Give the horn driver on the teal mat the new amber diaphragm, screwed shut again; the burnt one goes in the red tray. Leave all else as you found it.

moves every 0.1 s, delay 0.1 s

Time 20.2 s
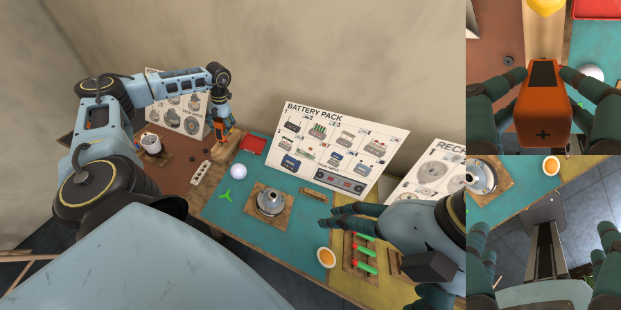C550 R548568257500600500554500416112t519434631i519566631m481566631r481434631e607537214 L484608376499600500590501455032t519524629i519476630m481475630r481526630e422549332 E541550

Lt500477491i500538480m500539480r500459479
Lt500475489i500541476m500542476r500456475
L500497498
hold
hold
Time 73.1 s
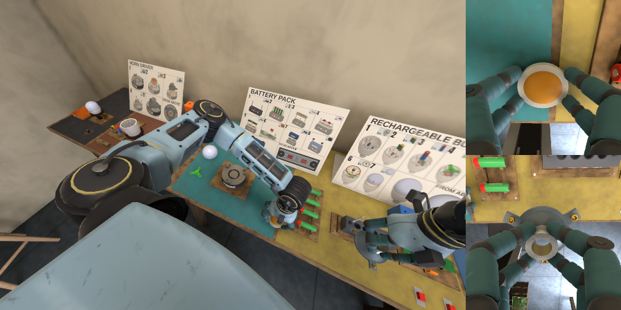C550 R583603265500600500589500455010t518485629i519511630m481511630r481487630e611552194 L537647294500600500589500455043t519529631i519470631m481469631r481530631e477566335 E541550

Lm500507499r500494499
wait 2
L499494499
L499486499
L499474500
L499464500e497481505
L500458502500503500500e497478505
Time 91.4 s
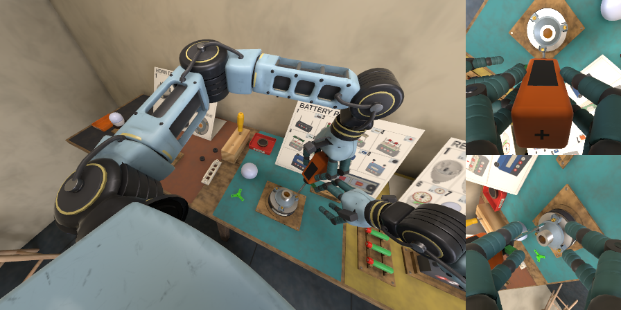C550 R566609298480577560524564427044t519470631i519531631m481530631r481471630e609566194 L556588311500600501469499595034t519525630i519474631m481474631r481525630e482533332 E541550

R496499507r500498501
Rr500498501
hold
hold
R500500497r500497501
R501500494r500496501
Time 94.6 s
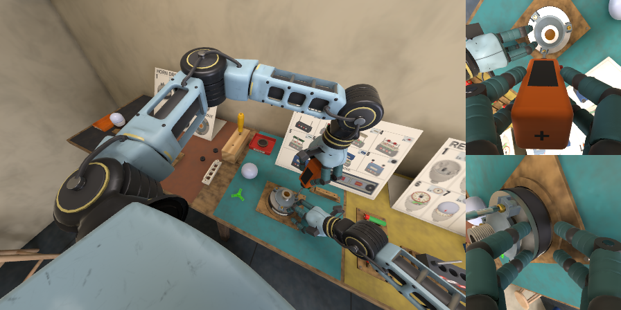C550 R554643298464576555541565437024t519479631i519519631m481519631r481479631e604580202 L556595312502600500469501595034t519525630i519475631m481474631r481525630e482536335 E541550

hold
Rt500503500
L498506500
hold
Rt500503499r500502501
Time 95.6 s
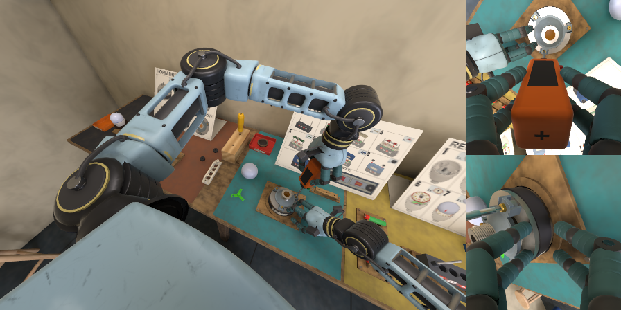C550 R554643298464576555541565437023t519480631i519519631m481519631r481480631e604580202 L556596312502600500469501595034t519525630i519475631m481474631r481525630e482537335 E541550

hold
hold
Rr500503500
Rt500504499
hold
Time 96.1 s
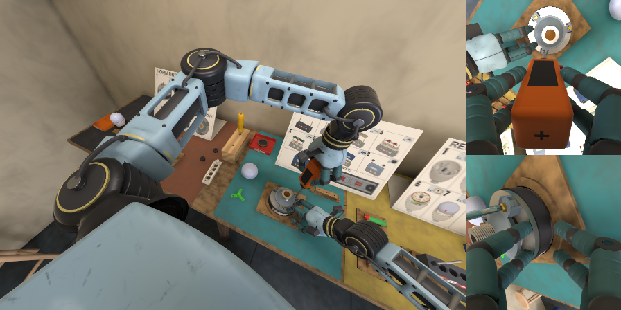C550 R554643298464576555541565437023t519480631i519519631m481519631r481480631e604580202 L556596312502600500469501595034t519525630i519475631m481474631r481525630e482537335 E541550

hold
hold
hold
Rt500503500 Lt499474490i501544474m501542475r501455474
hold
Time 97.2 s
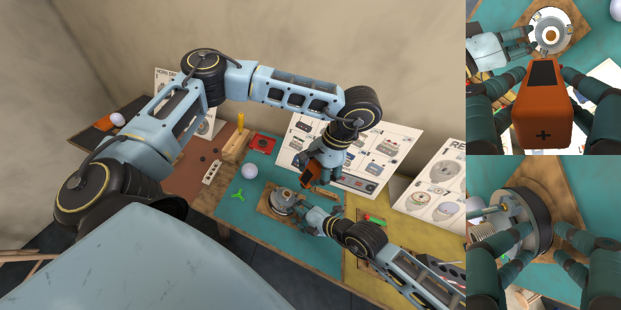C550 R554642298464576555541565437023t519480631i519519631m481519631r481480631e604580201 L556596312502600499467501594034t519525630i519474631m481476630r481527630e482537334 E541550

L498504500
L498502500500501500500
L499501500500496500500
L499500500500490500500
L499499500500487500500i501544474m501542475r501455474
Rr500505499 L498496500500487500500
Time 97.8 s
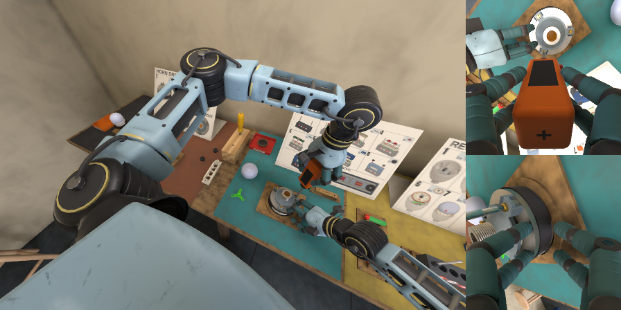C550 R554642298464576555541565437022t519480631i519519631m481519631r481480631e604580201 L556596311502600500460501592034t519525630i519475630m481476630r481527630e482536334 E541550

L498489500
L497481502500497500500
L493482509500506500500
L489487518500513500500
L482494522500518500500
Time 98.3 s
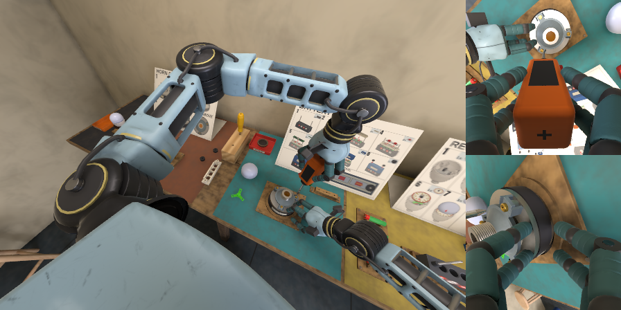C550 R554642298464576555541566437023t518480631i519519631m481519631r481480631e604580201 L555591313502600500456501590034t519526630i519475630m481476630r481527630e480534334 E541550

L476497522500520500500
L471498516500521500500e472500508
L469499509500521501500e471500507
Rr500505499 L471499503500518501500e474499505
L475499500500513501500
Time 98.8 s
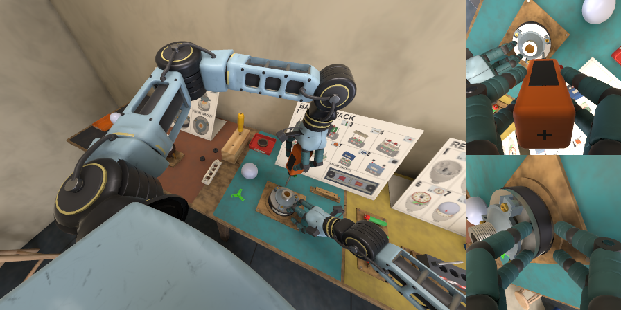C550 R554642298464576555541565437022t519481631i519519631m481519631r481480631e604580201 L544590320502600499484501599034t519526630i519475630m481476630r481527630e470535338 E541550

L484499499
Rt500502500r500506499
hold
hold
hold
hold
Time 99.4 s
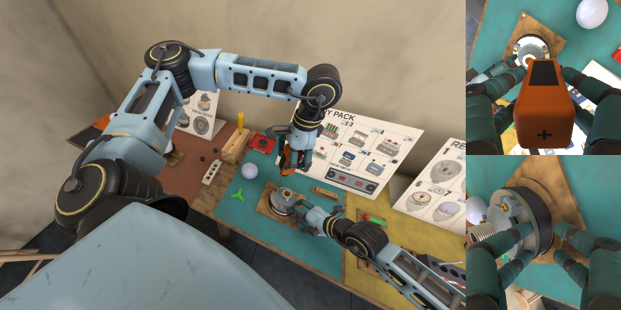C550 R554642298464576555541565437022t518481631i519519631m481519631r481480631e604580201 L539590320502600499493501600034t519526630i519475630m481476630r481527630e464535339 E541550

hold
L500500500
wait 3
L501504502
L502510503501500501500
L502513502
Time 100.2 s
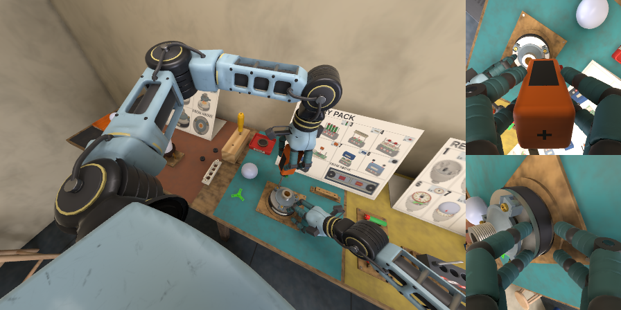C550 R554642298464576555541565437022t519481631i519519631m481519631r481480631e604580201 L539591320501600499493501600034t519526630i519475630m481476630r481527630e464535339 E541550

L501512501
R500505500498500499500 L500510500
L499508500
L499506500
L499506500
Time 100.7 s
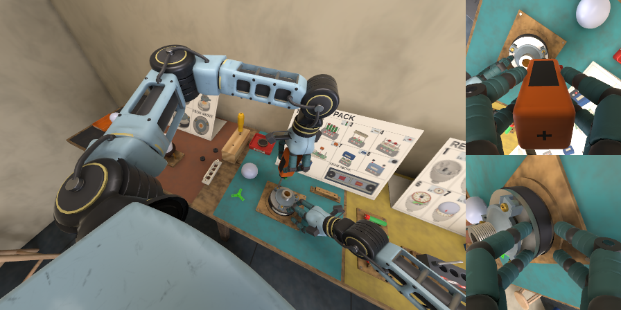C550 R554642298465576555542565437023t519480631i519519631m481519631r481480631e604580201 L540595321501600500492500600034t519526630i519475630m481476630r481527630e466537339 E541550

hold
hold
L499507501
hold
Rr500507498
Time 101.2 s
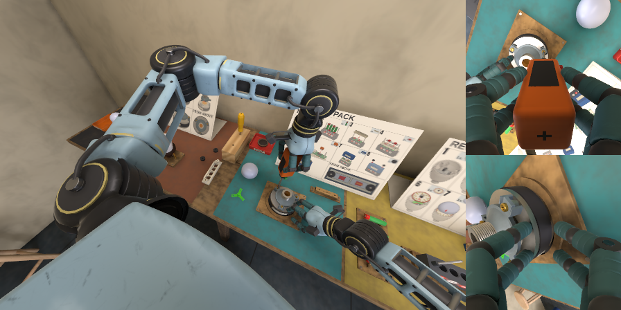C550 R554642299465576555542565437023t519480631i519519631m481519631r481480631e604580202 L540595321501600500492500600034t519526630i519475630m481476630r481527630e466537339 E541550

hold
hold
hold
hold
L499506500
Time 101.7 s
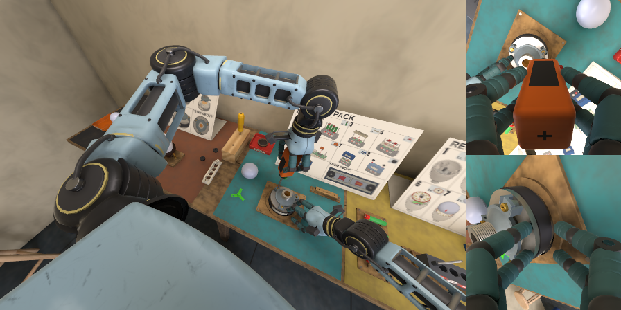C550 R554642299465576555542565437023t519480631i519519631m481519631r481480631e604580202 L540595321501600500492500600034t519526630i519475630m481476630r481527630e466537339 E541550

hold
L499506500
hold
L499506500
hold
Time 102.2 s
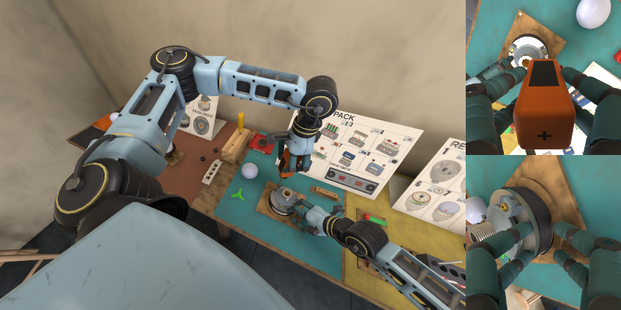C550 R554642299465576555542565437023t519480631i519519631m481519631r481480631e604580202 L540595321501600500492500600034t519526630i519475630m481476630r481527630e466537339 E541550

L499506500
Rt501502499
hold
L499506500
R500505500
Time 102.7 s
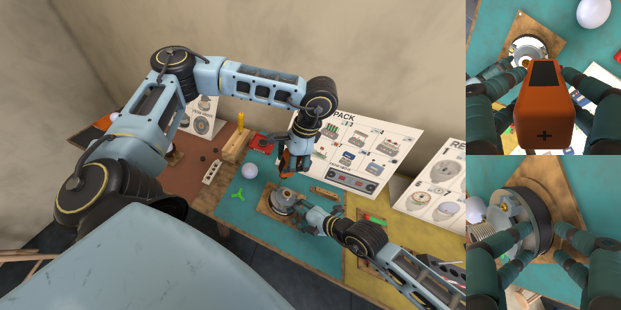C550 R554642299464576555542565437023t519480631i519519631m481519631r481480631e604580202 L540596321501600500492500600034t519526630i519475630m481476630r481527630e466537339 E541550

Rt500501500
hold
hold
Rr500508498 L499505500500501500500
hold
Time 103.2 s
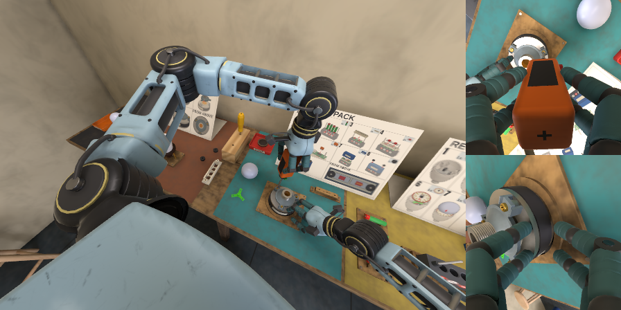C550 R554642298464576554542565436023t519480631i519519631m481519631r481480631e604580202 L540596321501600500491500600034t519525630i519475630m481476630r481527630e466537339 E541550

Rt499502501r500508499
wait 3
Rr500508498
L499506500
hold
hold
L499504500
L499502500500501500500
Rt500502499 L500501500500497500500
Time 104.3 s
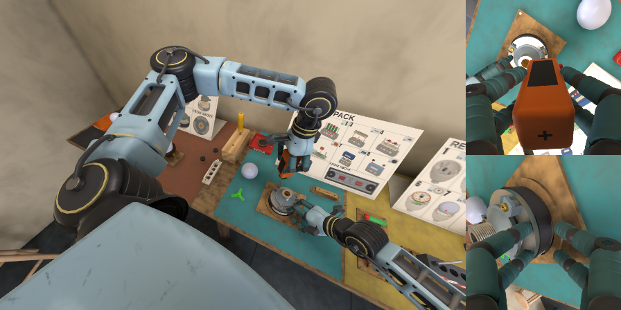C550 R554642298464576555542565437023t518480631i519519631m481519631r481480631e604580202 L540596321501600501491500600034t519525630i519475630m481477630r481527630e466537339 E541550

L500501500500491500500
L499499500500488500500
Rr500508498 L499496500500487500500
L499489499
L498482497500497500500i501543475r501454473
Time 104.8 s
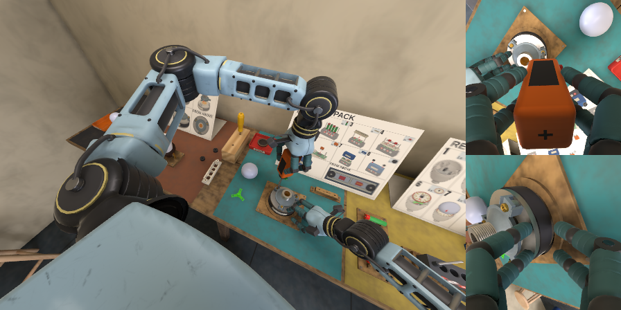C550 R554642298464576554541565437022t518481631i519519631m481519631r481480631e604580201 L540595321501600501476500597034t519526630i519475630m481476630r481527630e465537339 E541550

Rt501501500 L494482490500506500500
L489487482500513500500
L488493475500519500500
L491497470500521500500
L499499468499522500500
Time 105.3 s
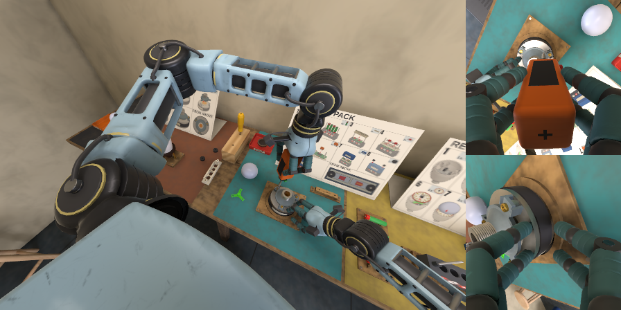C550 R554642298464576554541565436022t519481631i519519631m481519631r481480631e604580201 L537590314501600501490499599034t519526630i519475630m481476630r481527630e464534339 E541550

Rt500501501r500508498 L506499468499521500500
L510499473499517501500
L511499478500512501500
L507499487500507500500
hold
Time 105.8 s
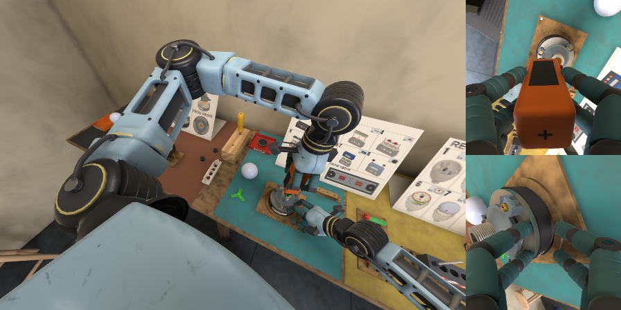C550 R554642298464576555542565437023t519480631i519519631m481519631r481480631e604580201 L539590303500600500515500599034t519526630i519475630m481476630r481527630e470534337 E541550

L500500498
hold
hold
L500499500
L500503500
Rt499501499 L500511500
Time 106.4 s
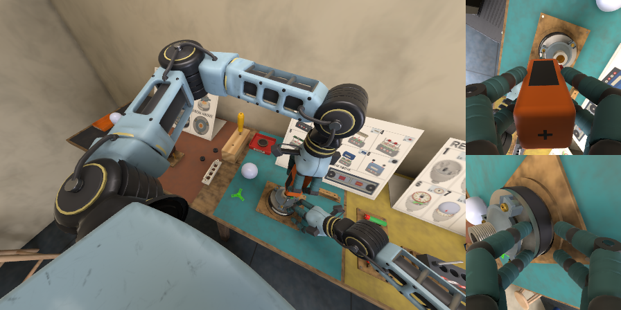C550 R554642298464576555542565437023t519480632i519519631m481519631r481480631e604580201 L540590302501600500517500598034t519526630i519475630m481476630r481527630e472534337 E541550

L500516500
L500517500501500500500
Rt500502500 L499512500
Le502499499
L499506500
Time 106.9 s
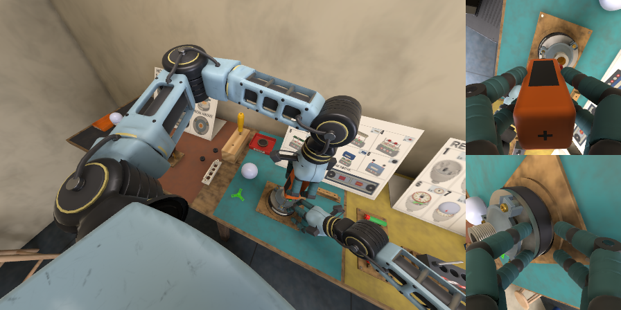C550 R554642298464576554541565436023t518480631i519519631m481519631r481480631e604580201 L540595301501600501517499599034t519526630i519475630m481476630r481527630e473536337 E541550

hold
hold
Rr500509498
hold
hold
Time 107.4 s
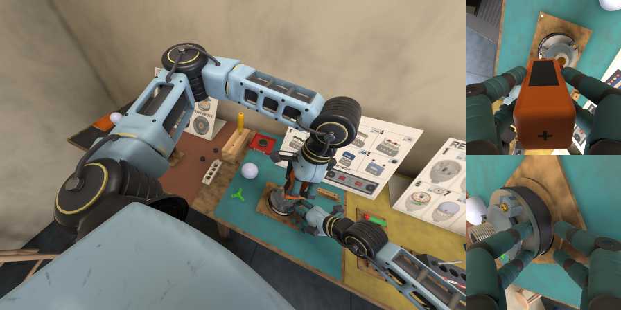C550 R554642299464576555541565436023t518480631i519519631m481519631r481480631e604580202 L540595302501600501517499599034t519526630i519475630m481476630r481527630e473535337 E541550

Rt501502500
hold
hold
Rt500502500 L499506501
hold
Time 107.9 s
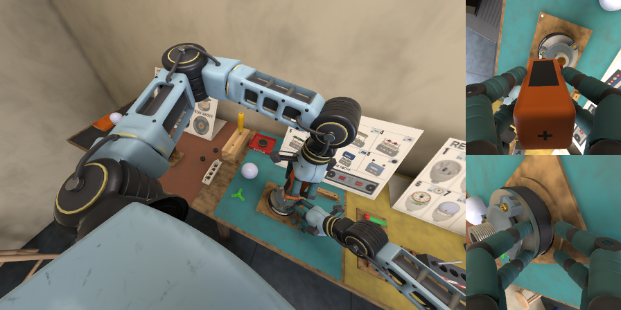C550 R554642298464576555541565436023t519480631i519519631m481519631r481480631e604580202 L540595302501600501517499599034t519526630i519475630m481476630r481527630e473535337 E541550

hold
hold
hold
hold
hold
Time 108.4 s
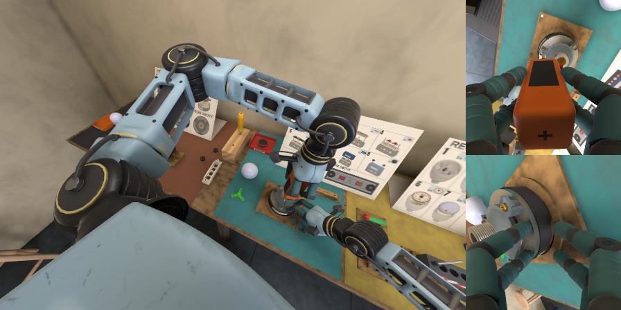C550 R554642298464576555541565436023t519480631i519519631m481519631r481480631e604580202 L540596302501600501517499599034t519526630i519475630m481476630r481527630e473535337 E541550

hold
L500505501
hold
L499505500
Rt499503500 L499505500
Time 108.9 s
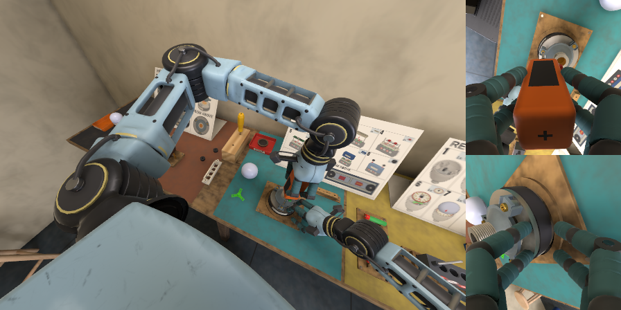C550 R554642298464576555542565436023t519480631i519519631m481519631r481480631e604580202 L540596302501600501517499599034t519526630i519475630m481476630r481527630e473536337 E541550

hold
hold
Rr500509498
Lm500540476
L499505500
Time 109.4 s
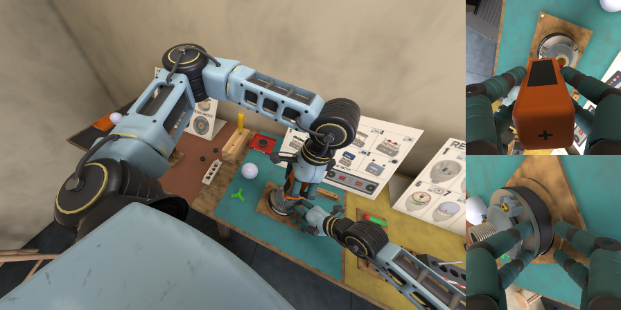C550 R554642298465576555542565437022t518481631i519519631m481519631r481481631e604580201 L540596302501600501516499599034t519525630i519475630m481477630r481528630e473536337 E541550

hold
hold
Rt500502500 L499503500
L499502500499501501500
L500501500499496501500
L500500500499491500500
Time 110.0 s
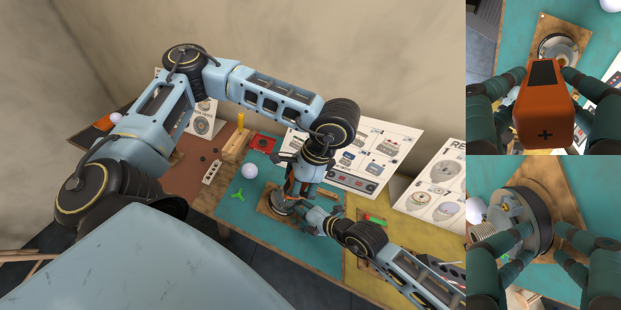C550 R554642298465576555541565437022t518481631i519519631m481519631r481480631e604580201 L540596302501600501515499599034t519525630i519475630m481477630r481527630e473536337 E541550

L499499500500487500500
Rt501501499 L499495500500487500500
L499485500500491500500
R500504499 L499474501500497500500
R501496498 L496469506500505500500
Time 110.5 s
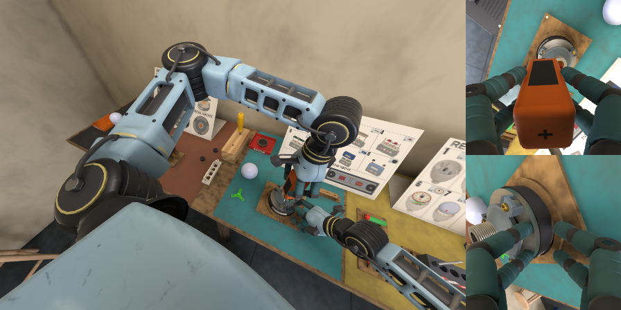C550 R554642298464576555541565437022t519481631i519519631m481519631r481480631e604580201 L540594301500600501500499600034t519525630i519475630m481476630r481527630e473534337 E541550

R502485495t500501500 L492469513500512500500
R507470488 L487476520500518500500
R512458481r500501499 L484483524500522500500
R517453474t500499501r500494501 L482490526500524500500
R519452470t500493501i500506500m500506500r500487502e511468465 L482494527500524500500
